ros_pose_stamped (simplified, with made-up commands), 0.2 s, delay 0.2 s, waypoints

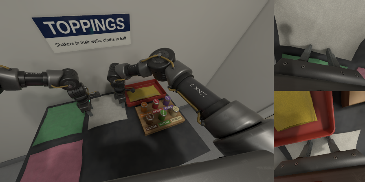R 550 33 14, 0 0 -100, -99 -17 0, 48. L 515 252 14, 0 0 -100, -99 -17 0, 48. Base. Head -9 46. Camera 129 -12 568, 69 -10 -72, -15 -99 0
right_pose: {position: {x: 0.5501, y: 0.0329, z: 0.0137}, orientation: {x: -0.763, y: 0.646, z: 0.000, w: 0.001}}
right_gripper: {position: 0.0485}
left_pose: {position: {x: 0.5151, y: 0.2515, z: 0.0136}, orientation: {x: -0.765, y: 0.645, z: 0.000, w: 0.003}}
left_gripper: {position: 0.0484}
base: {forward: 0.0000, left: 0.0000, turn_left: 0.000}
head: {pan: -0.151, tilt: 0.800}

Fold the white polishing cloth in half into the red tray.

right_pose: {position: {x: 0.5503, y: 0.0328, z: 0.0111}, orientation: {x: -0.763, y: 0.646, z: 0.001, w: 0.001}}
right_gripper: {position: 0.0404}
left_pose: {position: {x: 0.5150, y: 0.2520, z: 0.0114}, orientation: {x: -0.765, y: 0.644, z: -0.001, w: 0.003}}
left_gripper: {position: 0.0404}
base: {forward: 0.0001, left: 0.0000, turn_left: 0.000}
